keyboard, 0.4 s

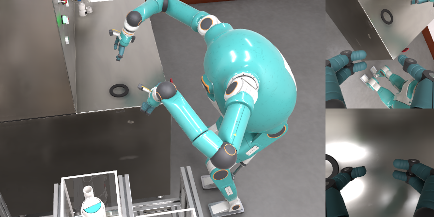R -235 1252 1712, -42 91 8, -7 -12 99, 46, tips 0 -32 130, 12 31 131, -12 31 131. L -61 1159 1276, -28 73 63, 45 -48 75, 58, tips 0 44 144, 12 -31 132, -12 -31 132. Camera 1349, 0 69 72, 100 1 0

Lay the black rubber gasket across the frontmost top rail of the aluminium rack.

R> a1 w35 e2 x1 L> a48 f35 w67 i1 q1 l12 x22 thumb 0 -13 -10 index 0 3 1 middle 0 3 1
